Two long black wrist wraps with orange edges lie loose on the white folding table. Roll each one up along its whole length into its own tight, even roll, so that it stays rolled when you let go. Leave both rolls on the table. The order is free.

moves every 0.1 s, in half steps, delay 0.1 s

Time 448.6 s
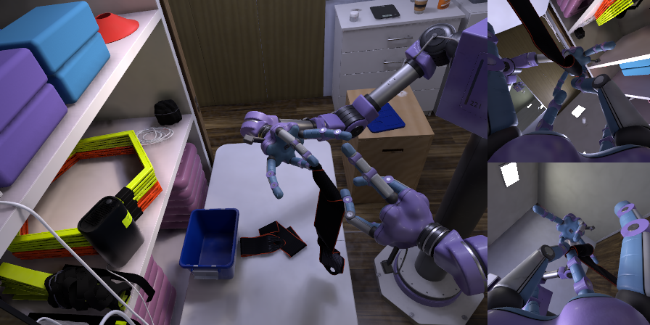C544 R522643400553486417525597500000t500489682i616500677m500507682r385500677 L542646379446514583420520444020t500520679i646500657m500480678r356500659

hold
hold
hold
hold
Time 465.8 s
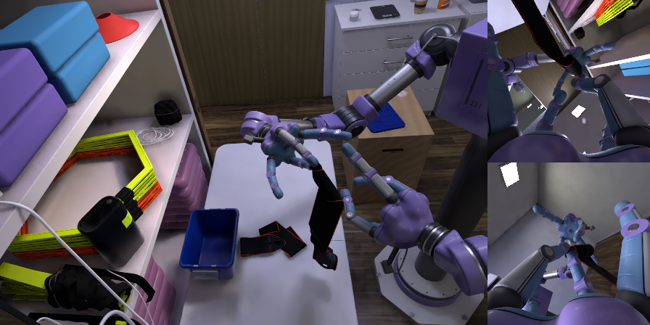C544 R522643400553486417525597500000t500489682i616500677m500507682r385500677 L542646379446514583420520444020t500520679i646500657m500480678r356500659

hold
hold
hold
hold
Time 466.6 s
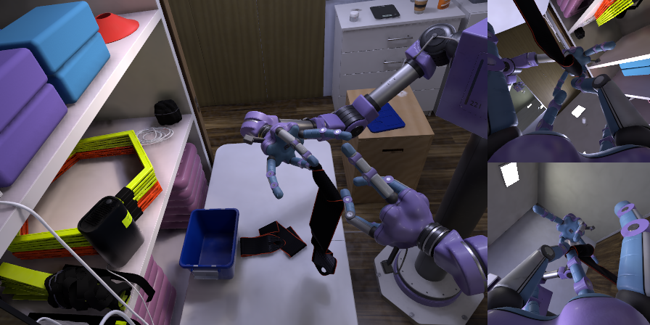C544 R522643400553486417525597500000t500489682i616500677m500507682r385500677 L542646379446514583420520444020t500520679i646500657m500480678r356500659

hold
hold
hold
hold
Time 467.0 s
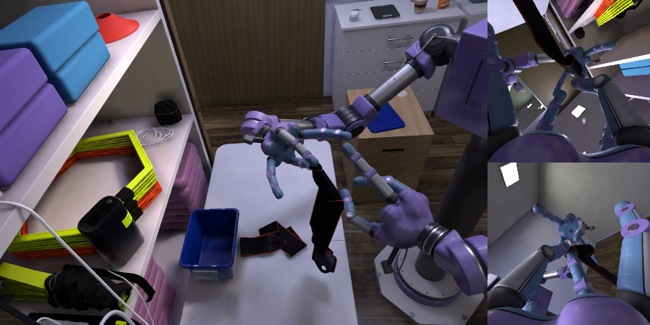C544 R522643400553486417525597500000t500489682i616500677m500507682r385500677 L542646379446514583420520444020t500520679i646500657m500480678r356500659

hold
hold
hold
hold
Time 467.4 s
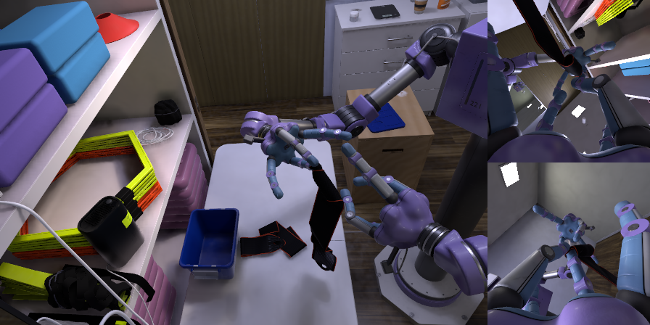C544 R522643400553486417525597500000t500489682i616500677m500507682r385500677 L542646379446514583420520444020t500520679i646500657m500480678r356500659

hold
hold
hold
hold
hold
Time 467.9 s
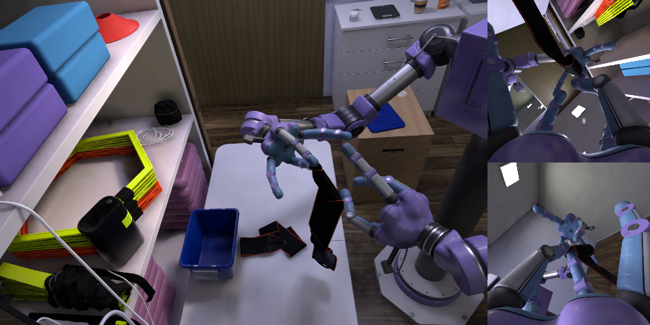C544 R522643400553486417525597500000t500489682i616500677m500507682r385500677 L542646379446514583420520444020t500520679i646500657m500480678r356500659

hold
hold
hold
hold
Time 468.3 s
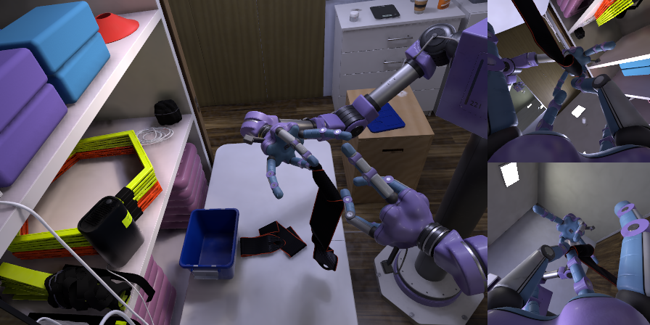C544 R522643400553486417525597500000t500489682i616500677m500507682r385500677 L542646379446514583420520444020t500520679i646500657m500480678r356500659

hold
hold
hold
hold
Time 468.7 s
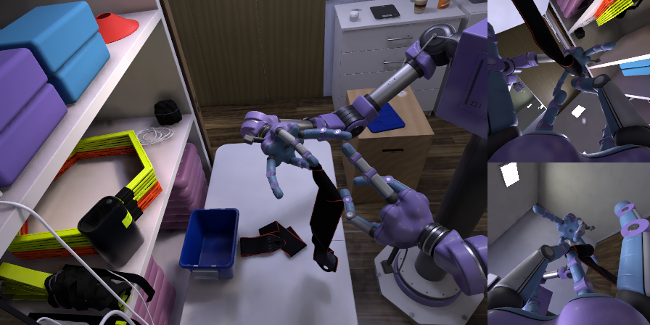C544 R522643400553486417525597500000t500489682i616500677m500507682r385500677 L542646379446514583420520444020t500520679i646500657m500480678r356500659

hold
hold
hold
hold
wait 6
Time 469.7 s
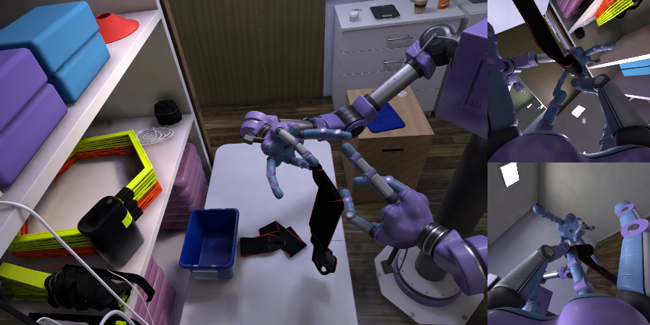C544 R522643400553486417525597500000t500489682i616500677m500507682r385500677 L542646379446514583420520444020t500520679i646500657m500480678r356500659

hold
hold
hold
hold
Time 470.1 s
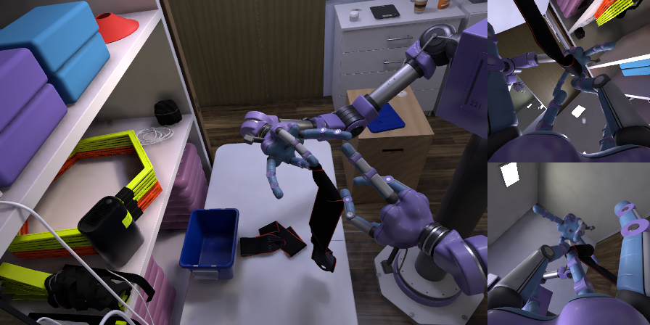C544 R522643400553486417525597500000t500489682i616500677m500507682r385500677 L542646379446514583420520444020t500520679i646500657m500480678r356500659

hold
hold
hold
hold
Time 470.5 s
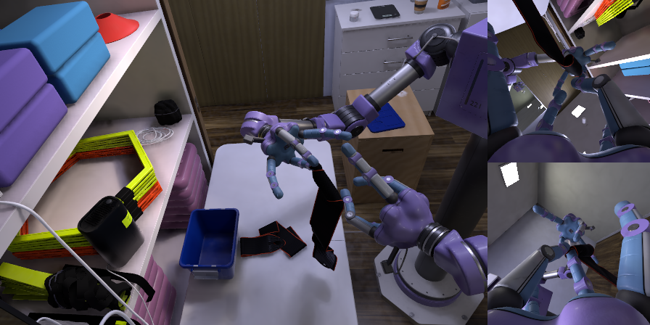C544 R522643400553486417525597500000t500489682i616500677m500507682r385500677 L542646379446514583420520444020t500520679i646500657m500480678r356500659

hold
hold
hold
hold
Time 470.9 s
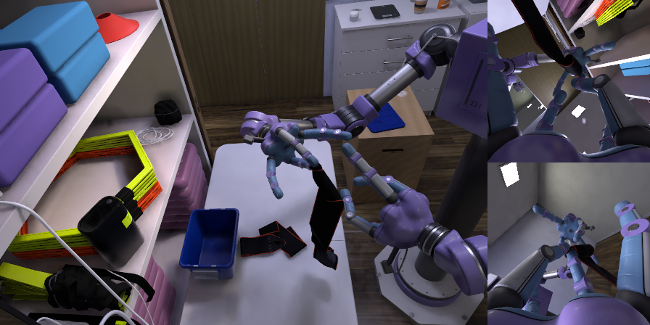C544 R522643400553486417525597500000t500489682i616500677m500507682r385500677 L542646379446514583420520444020t500520679i646500657m500480678r356500659

hold
hold
hold
hold
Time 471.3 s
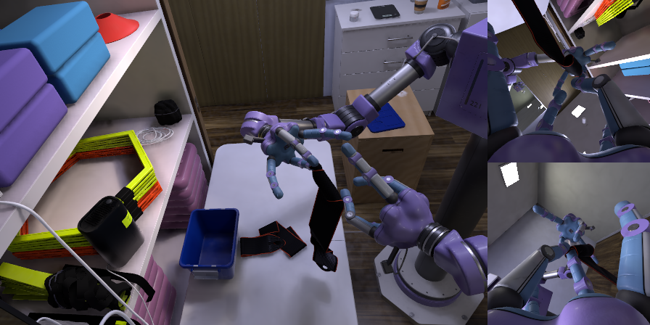C544 R522643400553486417525597500000t500489682i616500677m500507682r385500677 L542646379446514583420520444020t500520679i646500657m500480678r356500659

hold
hold
hold
hold
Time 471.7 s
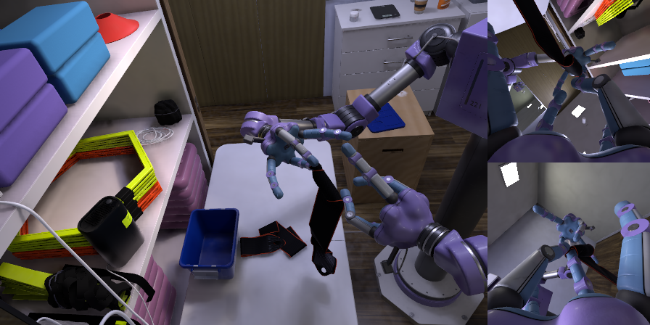C544 R522643400553486417525597500000t500489682i616500677m500507682r385500677 L542646379446514583420520444020t500520679i646500657m500480678r356500659

hold
hold
hold
hold
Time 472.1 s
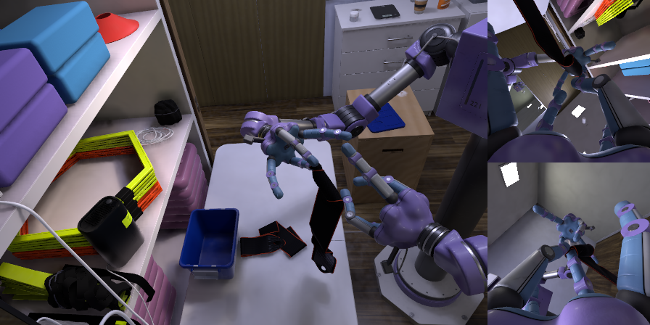C544 R522643400553486417525597500000t500489682i616500677m500507682r385500677 L542646379446514583420520444020t500520679i646500657m500480678r356500659

hold
hold
hold
hold
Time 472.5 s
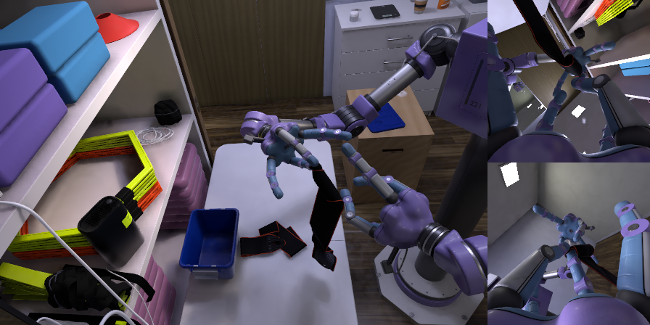C544 R522643400553486417525597500000t500489682i616500677m500507682r385500677 L542646379446514583420520444020t500520679i646500657m500480678r356500659

hold
hold
hold
hold
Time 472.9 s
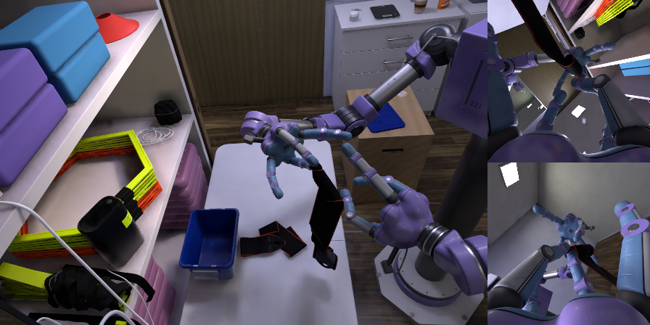C544 R522643400553486417525597500000t500489682i616500677m500507682r385500677 L542646379446514583420520444020t500520679i646500657m500480678r356500659

hold
hold
hold
hold
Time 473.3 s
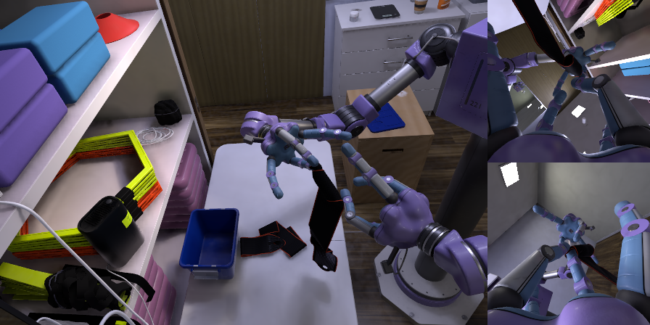C544 R522643400553486417525597500000t500489682i616500677m500507682r385500677 L542646379446514583420520444020t500520679i646500657m500480678r356500659

hold
hold
hold
hold
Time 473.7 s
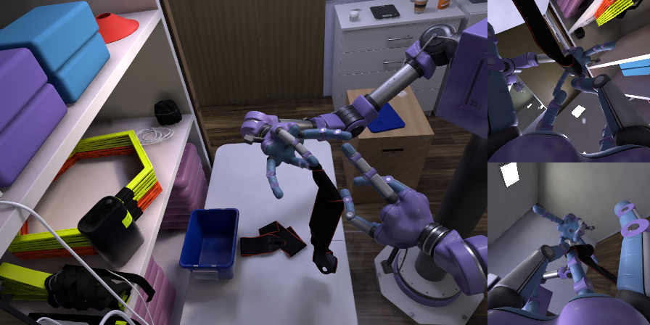C544 R522643400553486417525597500000t500489682i616500677m500507682r385500677 L542646379446514583420520444020t500520679i646500657m500480678r356500659

hold
hold
hold
hold
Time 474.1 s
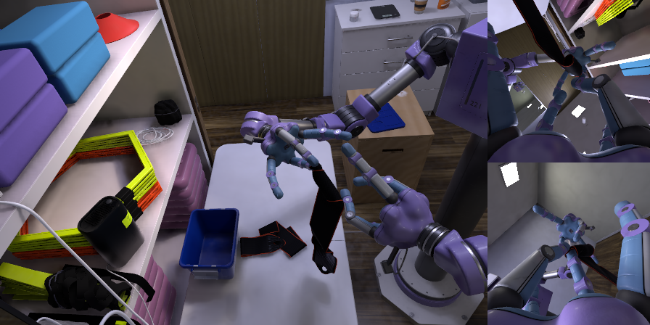C544 R522643400553486417525597500000t500489682i616500677m500507682r385500677 L542646379446514583420520444020t500520679i646500657m500480678r356500659

hold
hold
L498512502512502503500
L496524502527502508500
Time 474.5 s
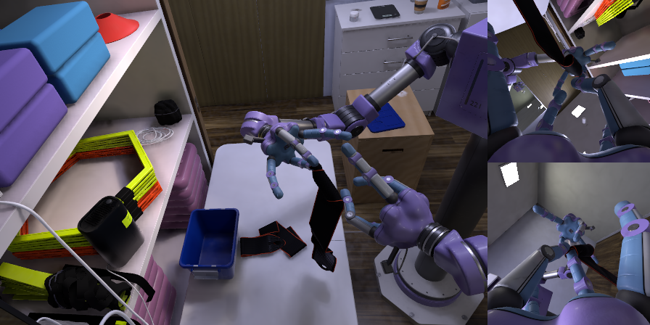C544 R522643400553486417525597500000t500489682i616500677m500507682r385500677 L542646379446513583420521444020t500520679i646500657m500480678r356500659

L494540504545502510500
L492548505557504514500
L491552507561504515500
L491552507561504513500
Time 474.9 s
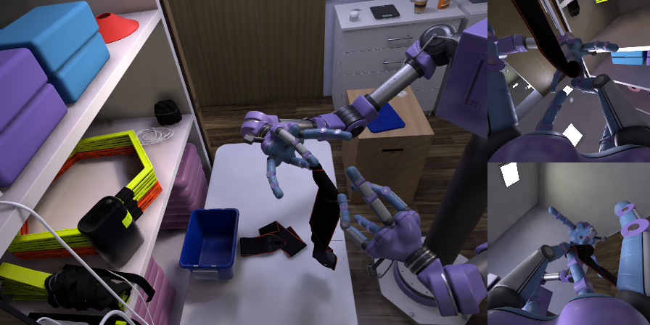C544 R522643400553486417525597500000t500489682i616500677m500507682r385500677 L541653380448481583416531455020t500520679i646500657m500480678r356500659

L492542507551502510500
L494532504537502509500
L496516502520502504500
L498506502506500502500
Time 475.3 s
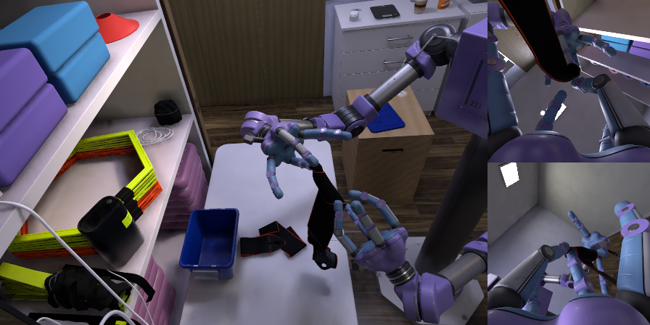C544 R522643400553486417525597500000t500489682i616500677m500507682r385500677 L540660381453451573413537469020t500520679i646500657m500480678r356500659

hold
hold
hold
hold
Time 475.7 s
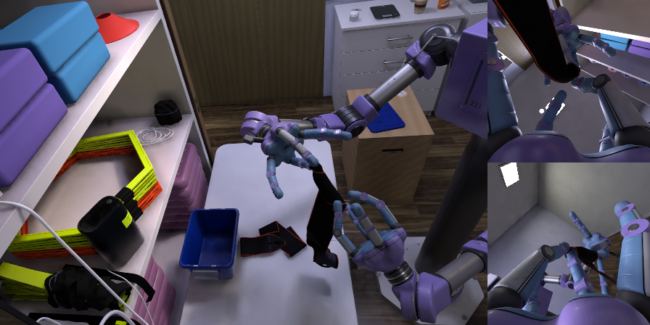C544 R522643400553486417525597500000t500489682i616500677m500507682r385500677 L539660381452450572413537469020t500520679i646500657m500480678r356500659

hold
hold
hold
hold
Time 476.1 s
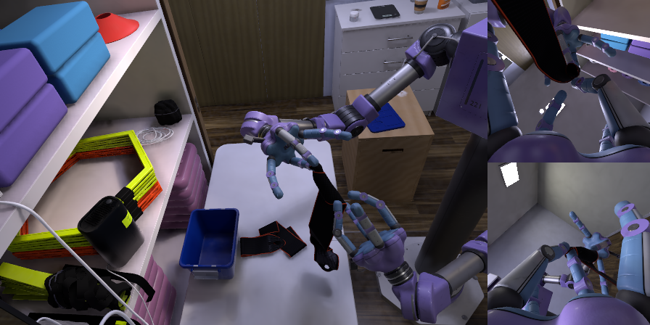C544 R522643400553486417525597500000t500489682i616500677m500507682r385500677 L539660381452450573413538469020t500520679i646500657m500480678r356500659

hold
hold
hold
hold
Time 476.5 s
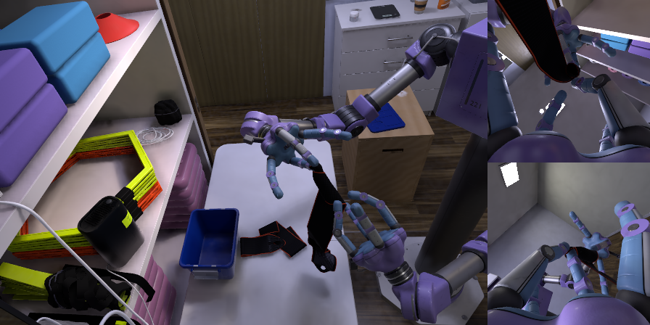C544 R522643400553486417525597500000t500489682i616500677m500507682r385500677 L539660381452450573413538469020t500520679i646500657m500480678r356500659

hold
L500502500t500502500m500498500
L502512504502502498500t500503500m500497500
L503524510504504494500
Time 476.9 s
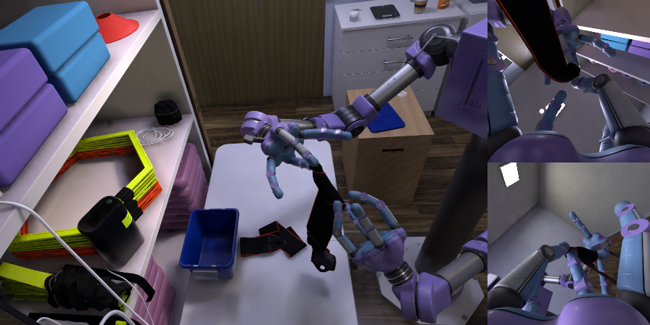C544 R522643400553486417525597500000t500489682i616500677m500507682r385500677 L540661381452450573413538469022t500521679i646500657m500480678r356500659

L497524518504504496500
L492516523
L488498523
L488482521
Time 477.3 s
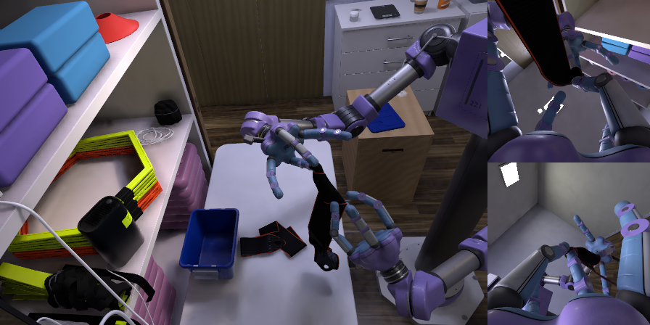C544 R522643400553486417525597500000t500489682i616500677m500507682r385500677 L539665385453450573413540471026t500523679i646500657m500477678r356500659

L487472517
L489474517
L489476515
L491480513
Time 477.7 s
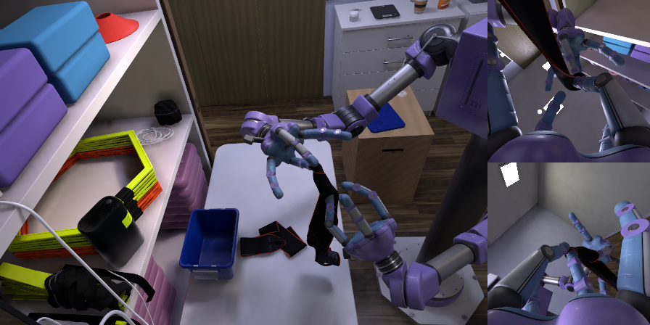C544 R522643400553486417525597500000t500489682i616500677m500507682r385500677 L536660389453450573413540471026t500523679i646500657m500477678r356500659

L494486506
hold
hold
hold
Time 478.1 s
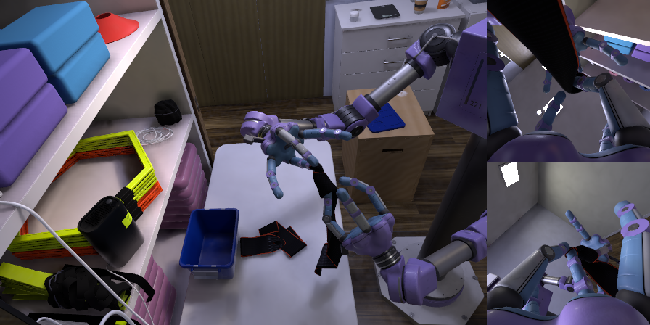C544 R522643400553486417525597500000t500489682i616500677m500507682r385500677 L535657390453450573413540471026t500523679i646500657m500477678r356500659

hold
hold
Lt500499500
hold
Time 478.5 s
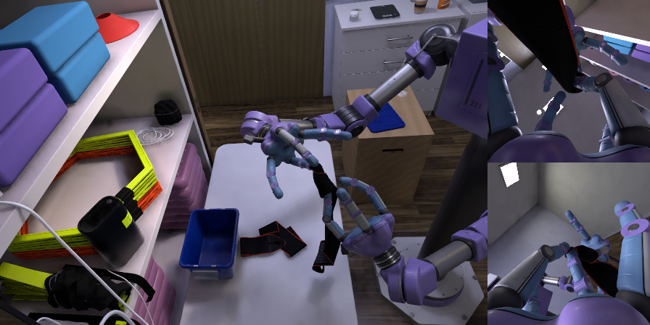C544 R522643400553486417525597500000t500489682i616500677m500507682r385500677 L535657390453450573413540471026t500523679i646500657m500477678r356500659

hold
Lt500500501
hold
hold
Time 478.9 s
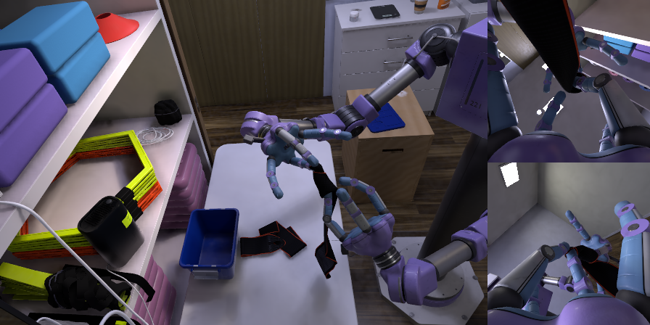C544 R522643400553486417525597500000t500489682i616500677m500507682r385500677 L535657390453450573413540471025t500522679i646500657m500477678r356500659

hold
hold
Lt500500499
hold
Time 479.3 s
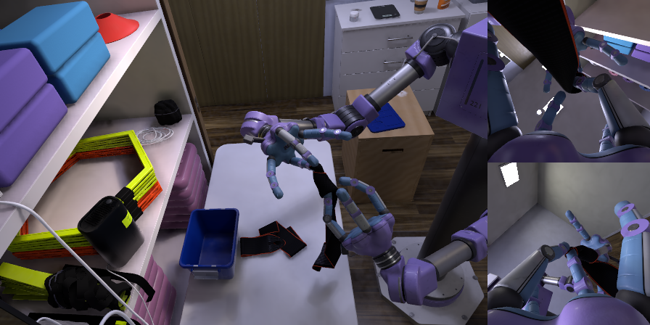C544 R522643400553486417525597500000t500489682i616500677m500507682r385500677 L535657390453450573413540471025t500522680i646500657m500477678r356500659

Lt500501499
hold
hold
hold
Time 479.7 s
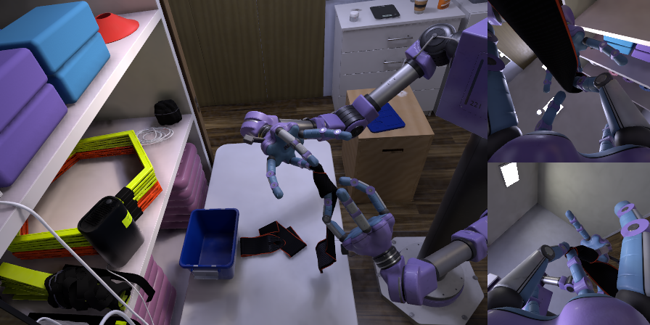C544 R522643400553486417525597500000t500489682i616500677m500507682r385500677 L535657390453450573413540471026t500523678i646500657m500477678r356500659

hold
hold
Lt500500501
hold
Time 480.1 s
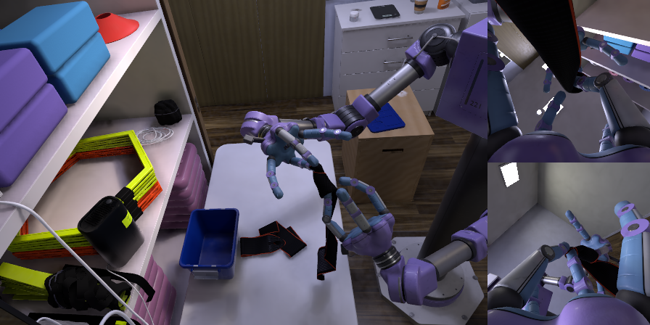C544 R522643400553486417525597500000t500489682i616500677m500507682r385500677 L535657390453450573413540471026t500523678i646500657m500477678r356500659

hold
Lt500499500
hold
hold
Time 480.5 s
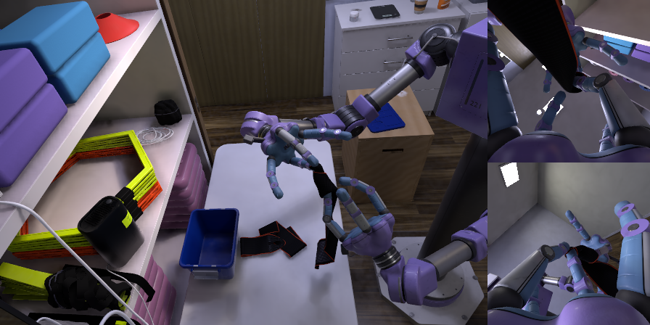C544 R522643400553486417525597500000t500489682i616500677m500507682r385500677 L535657390453450573413540471026t500523679i646500657m500477678r356500659

hold
hold
hold
hold
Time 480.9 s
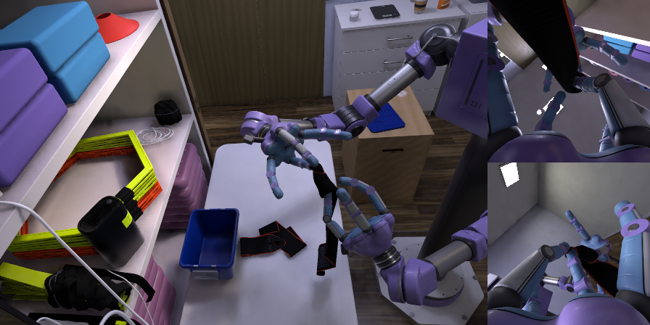C544 R522643400553486417525597500000t500489682i616500677m500507682r385500677 L535657390453450573413540471025t500522679i646500657m500477678r356500659

hold
Lt500500499
hold
hold
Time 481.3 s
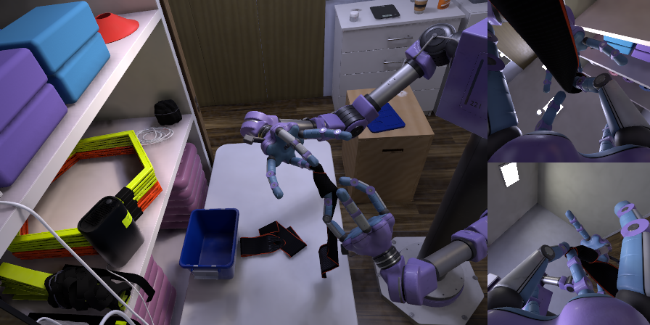C544 R522643400553486417525597500000t500489682i616500677m500507682r385500677 L535657390453450573413540471025t500522679i646500657m500477678r356500659

hold
hold
Lt500501501
hold
